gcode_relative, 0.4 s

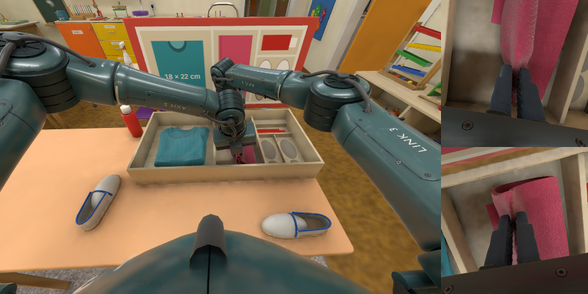R 632 -77 66, 17 -19 -97, -2 -98 19, 7. L 462 -77 65, 27 -19 -94, -2 -98 19, 8. Base. Head -3 45. Camera 110 -4 445, 71 -4 -71, -5 -100 0

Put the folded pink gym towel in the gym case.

T1 G91 G1 X0.4 Y8.9 Z-12.9 A2.7 B-0.1 C0.0 S4.1
T2 G91 G1 X-0.2 Y8.7 Z-13.9 A2.8 B-0.1 C-0.3 S4.5
